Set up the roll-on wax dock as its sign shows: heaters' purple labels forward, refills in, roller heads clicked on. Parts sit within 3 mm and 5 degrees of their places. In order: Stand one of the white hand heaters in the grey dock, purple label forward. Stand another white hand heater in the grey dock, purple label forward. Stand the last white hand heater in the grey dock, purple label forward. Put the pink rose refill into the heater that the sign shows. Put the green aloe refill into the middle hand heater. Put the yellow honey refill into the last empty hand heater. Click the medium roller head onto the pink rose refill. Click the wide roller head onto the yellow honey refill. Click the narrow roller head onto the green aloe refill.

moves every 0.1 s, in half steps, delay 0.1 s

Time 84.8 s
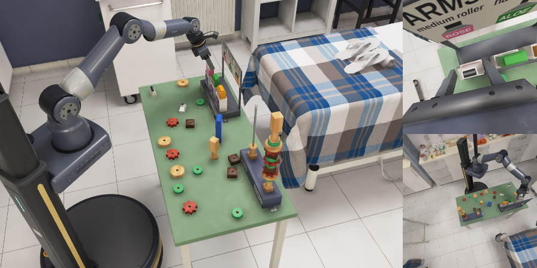C544 R501761636536593508525499403060e424675575

R460468493502498498500
R426492492
R406510490500496498500
R399522490500496498500
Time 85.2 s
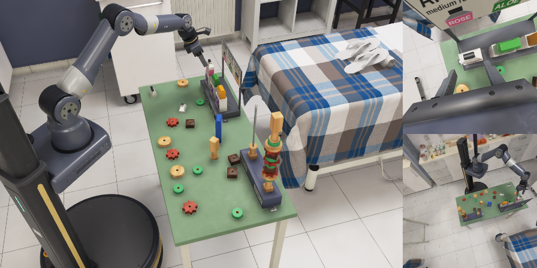C544 R493755636536593509526499404060e419666573

R397528490500496498500
R400530490500496498500
R401532488502496498500
R399532488502496498500
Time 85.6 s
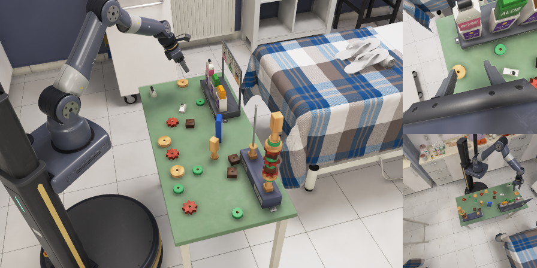C544 R468762633538592511530499405060e408656573

R399532488500496498500
R400534490500496498500
R400538490502496498500
R402538490
